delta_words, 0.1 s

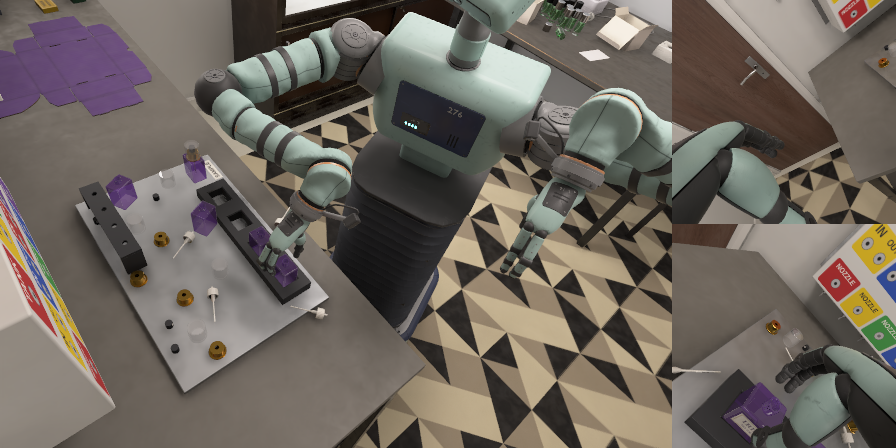R -5 698 463, 0 100 -1, -77 0 -64, 48, tips 12 9 105, 20 70 105, 5 70 105. L 339 473 373, 0 100 0, 50 0 87, 81, tips 13 10 103, 18 -89 104, 3 -90 105. Base. Camera 784, 11 77 63, 99 -14 0

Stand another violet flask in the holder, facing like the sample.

R left 17 up 20 away 13 tipaway 1 ccw 11 tipleft 1 open 1t500500500i499500500m500500500 L right 0 tipaway 0 B500500500
